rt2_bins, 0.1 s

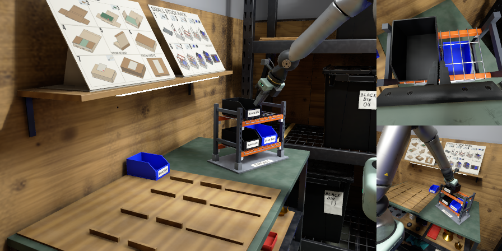R 546 -250 1105, 56 -26 -79, -43 -90 0, 2. Base. Camera 176 1080 1319, 45 -86 -22, -89 -46 0

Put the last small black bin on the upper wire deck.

0 128 128 127 128 128 128 254 128 128 128
